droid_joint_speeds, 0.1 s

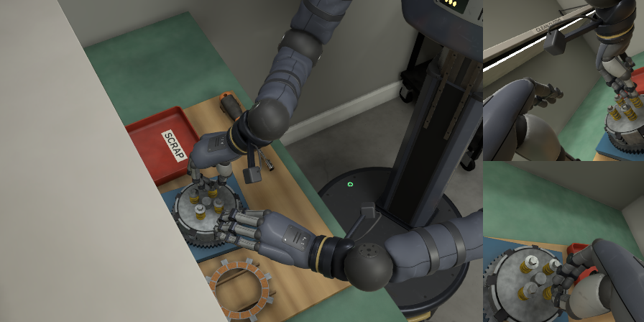R joints 20 11 -21 100 -19 -104 69, 538 -244 115, 1 0 -100, 54 -84 0, 8, tips 14 35 125, 23 57 125, 6 59 125, -10 40 66, -21 39 60. L joints 45 10 -46 63 103 -45 -71, 610 -90 185, 15 -60 -78, -19 76 -62, 96, tips 15 12 123, 21 -106 124, 4 -106 125, -13 -107 122, -28 -104 102. Torso joints 858. Base. Camera 999 203 1117, -44 -36 -82, -63 78 0

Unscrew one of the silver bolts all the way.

[-0.27, 0.78, 0.01, 0.46, 1.33, 1.10, -1.43, 1.00, 0.004, 0.039, -0.013, -0.005, -0.013, -0.001, 0.000, -0.013, -0.008, 0.000, 0.000, -0.010, 0.005, 0.000, -0.010, 0.01, -0.01, 0.00, -0.02, 0.01, -0.01, -0.01, 0.00, 0.000, 0.000, 0.000, 0.000, 0.000, 0.000, 0.000, 0.000, 0.000, 0.000, 0.000, 0.000, 0.000, 0.000, 0.000, -0.001, 0.000, 0.000, 0.00]
